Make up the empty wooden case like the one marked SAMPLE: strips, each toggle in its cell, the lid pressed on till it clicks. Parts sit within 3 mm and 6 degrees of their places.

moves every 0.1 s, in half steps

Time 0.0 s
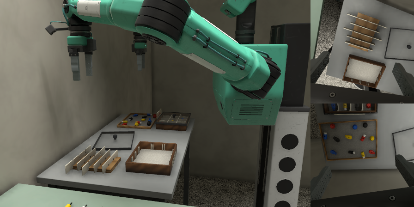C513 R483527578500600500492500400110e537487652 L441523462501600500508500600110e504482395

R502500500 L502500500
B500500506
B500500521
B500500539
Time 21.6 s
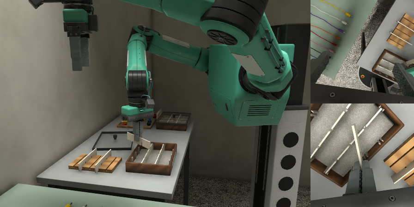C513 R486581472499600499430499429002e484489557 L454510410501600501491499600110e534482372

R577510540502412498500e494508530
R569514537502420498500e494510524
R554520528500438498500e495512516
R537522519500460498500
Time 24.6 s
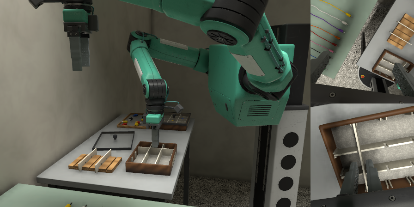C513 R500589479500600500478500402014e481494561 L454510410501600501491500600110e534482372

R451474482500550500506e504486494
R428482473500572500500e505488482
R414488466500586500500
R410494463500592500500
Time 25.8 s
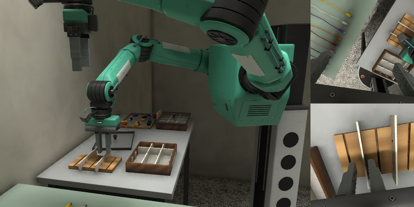C513 R454589461501600500402501521020e483500542 L454510410501600500491500600110e534482372

hold
hold
hold
R502512502
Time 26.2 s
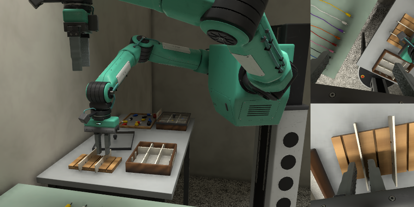C513 R454589461500600500402500522020e483501542 L454510410501600501491500600110e534482372

R504524502
R504528502
R502524502
R502518502
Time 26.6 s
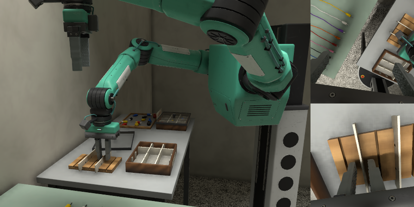C513 R454595461500600500402500522020e483504542 L454510410501600501491500600110e534482372

R502510500
hold
R502500502498500500480
hold
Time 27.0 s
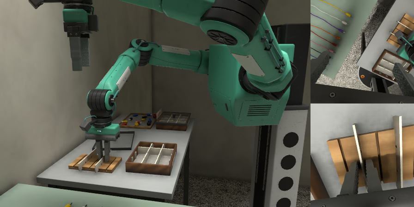C513 R454596461500600500402501522004e483505542 L454510410501600501491500600110e534482372

R502500502500500500500
hold
R502496500
R502484502
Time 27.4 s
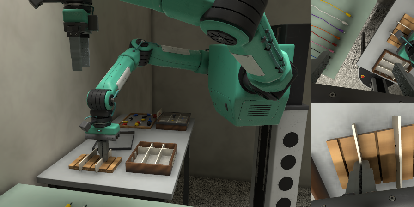C513 R454595461501600500402501522002e483504542 L454510410501600501491500600110e534482372

R502468502
R502454502
R504448502500496500500
R520454505500482500500
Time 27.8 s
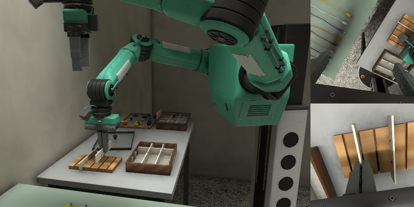C513 R455586461500600500402500519002e483500543 L454510410501600501491500600110e534482372

R540466507500462500500
R561478511500438500500
R577484514500420498500e500478528
R587490517500412498500
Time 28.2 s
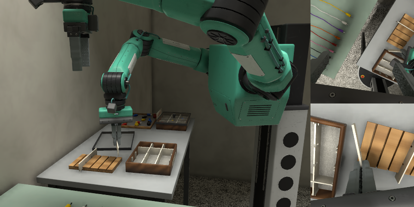C513 R468581463500600500404500471002e484494548 L454510410501600501491500600110e534482372

R589496517500410498500
R589500515500408500500
R587504515500410500500
R585510514500412498500e497502508
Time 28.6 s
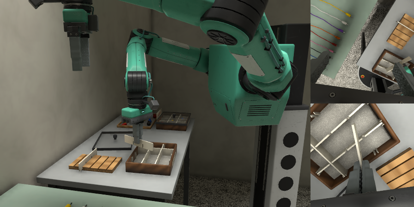C513 R487582466500600499443500418002e483493553 L454510410501600501491500600110e534482372

R579514514500418498500
R561518511500438500500
R539520509500460500500
R520514505500482500500
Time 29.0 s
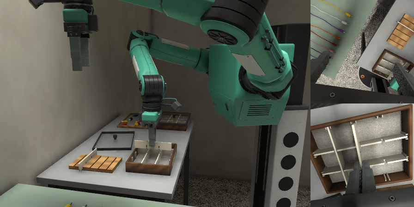C513 R498585468501600500480500402002e482494553 L454510410501600501491500600110e534482372

R508506503500494500500
hold
hold
R500506502
